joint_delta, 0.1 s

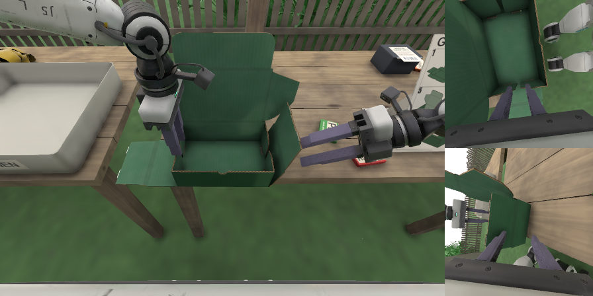R joints 37 75 -46 110 -53 57 17, 411 -189 887, 10 82 -56, -1 -56 -83, 69. L joints 121 23 -126 102 -65 64 -30, 443 110 886, 1 0 -100, -100 7 -1, 36. Torso joints 300. Base. Head 0 53. Camera 143 0 1261, 61 0 -80, 0 -100 0

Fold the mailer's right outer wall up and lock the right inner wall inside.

R516459496504480496532513 L491499493505495491505502 B500500500
